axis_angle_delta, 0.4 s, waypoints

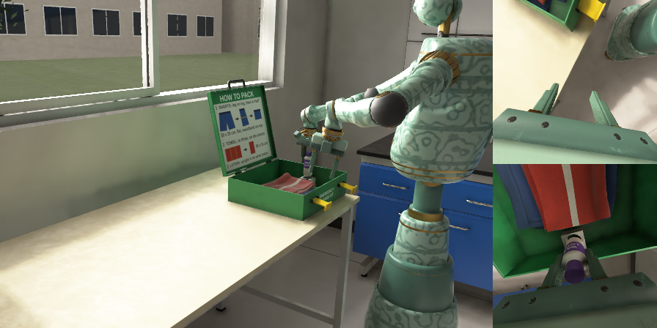R 507 -242 129, -1 0 -100, 96 -26 -1, 39. L 347 290 241, 18 0 -98, -98 0 -18, 60. Base. Camera 68 1812 684, 33 -91 -27, -94 -34 3

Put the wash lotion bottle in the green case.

right position: 0.0 0.0 -0.8; gripper: 2.9
left position: 0.0 0.0 0.0; rotation: 0.15 -0.98 -0.09 0.3
base: 0.0 0.1 0.0
